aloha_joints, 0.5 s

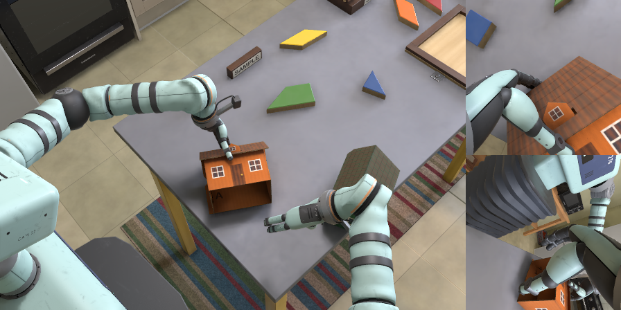R joints 56 51 -54 83 -88 105 37, 419 -152 149, 2 35 -94, -78 59 20, 70, tips 13 -2 105, 17 81 105, 4 81 105. L joints 52 37 -48 86 97 -102 143, 491 103 83, -22 -68 -70, -42 -59 69, 81, tips 12 23 97, 18 -93 103, 4 -93 103. Torso joints 407. Base. Camera 77 -411 1115, 34 41 -85, 69 -72 -7
[0.899, 0.653, -0.846, 1.508, 1.701, -1.782, 2.492, 1.00, 0.012, 0.023, 0.097, 0.018, -0.093, 0.103, 0.004, -0.093, 0.103, 0.981, 0.894, -0.946, 1.454, -1.539, 1.833, 0.642, 0.87, 0.013, -0.002, 0.105, 0.017, 0.081, 0.105, 0.004, 0.081, 0.105, 0.407, 0.000, 0.000, 0.000]

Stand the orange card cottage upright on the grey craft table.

[0.899, 0.653, -0.846, 1.508, 1.701, -1.781, 2.492, 1.00, 0.013, 0.015, 0.100, 0.018, -0.088, 0.105, 0.004, -0.091, 0.103, 0.981, 0.894, -0.946, 1.456, -1.539, 1.833, 0.643, 0.87, 0.013, -0.002, 0.104, 0.017, 0.081, 0.105, 0.004, 0.080, 0.105, 0.407, 0.000, 0.000, 0.000]
